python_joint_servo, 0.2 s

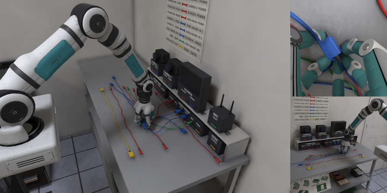R joints -19 51 97 9 30 -77, 577 201 22, 0 8 -100, 2 100 8, 27, tips 0 -45 147, 20 -6 147, 5 7 147, -7 9 148, -20 -7 147. Torso joints 790. Base. Camera 231 -630 755, 33 78 -53, 92 -39 0
arm.servo_j([-0.335, 0.893, 1.697, 0.155, 0.524, -1.352])
arm.gripper.move(0.027)
arm.move_thumb(0.000, -0.045, 0.147)
arm.move_index(0.020, -0.006, 0.147)
arm.move_middle(0.005, 0.007, 0.147)
arm.move_ring(-0.007, 0.009, 0.148)
arm.move_little(-0.020, -0.007, 0.147)
torso.move(0.790)
base.move(0.000, 0.000, 0.000)

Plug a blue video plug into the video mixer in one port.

arm.servo_j([-0.335, 0.894, 1.696, 0.155, 0.526, -1.351])
arm.gripper.move(0.024)
arm.move_thumb(0.000, -0.044, 0.147)
arm.move_index(0.020, -0.007, 0.147)
arm.move_middle(0.004, 0.006, 0.146)
arm.move_ring(-0.005, 0.007, 0.146)
arm.move_little(-0.020, -0.006, 0.147)
